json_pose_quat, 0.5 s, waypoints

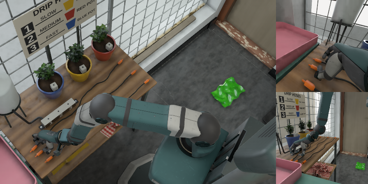R 616 282 36, 14 48 -87, 99 -12 9, 18, tips 17 24 106, 17 71 108, 6 43 74. Camera 143 500 1487, 16 -45 -88, -84 -54 12
{"arm": {"position": [0.616, 0.282, 0.036], "rotation": [0.138, -0.717, -0.647, -0.220], "gripper": 0.018, "thumb": [0.017, 0.024, 0.106], "index": [0.017, 0.071, 0.108], "middle": [0.006, 0.043, 0.074]}}

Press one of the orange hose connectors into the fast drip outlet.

{"arm": {"position": [0.627, 0.290, 0.033], "rotation": [0.146, -0.720, -0.642, -0.220], "gripper": 0.019, "thumb": [0.017, 0.023, 0.106], "index": [0.017, 0.070, 0.108], "middle": [0.006, 0.044, 0.074]}}
